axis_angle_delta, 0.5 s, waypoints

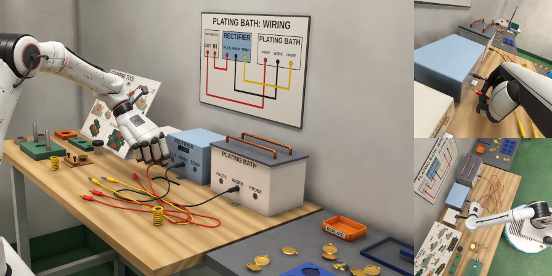R 663 156 837, 31 0 -95, -1 -100 0, 0, tips 24 54 154, 26 79 156, 9 64 90, -14 61 80, -32 60 72. Base. Camera -134 -1063 1323, 61 75 -26, 78 -63 2

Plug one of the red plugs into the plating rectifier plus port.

position: 0.9 0.1 0.0; rotation: 0.02 0.93 0.37 7.1; thumb: 0.5 2.3 -1.3; index: 0.4 -2.1 -1.4; middle: 0.0 0.0 0.0; ring: 0.0 0.0 0.0; little: 0.0 0.0 0.0
base: 0.0 0.0 0.0
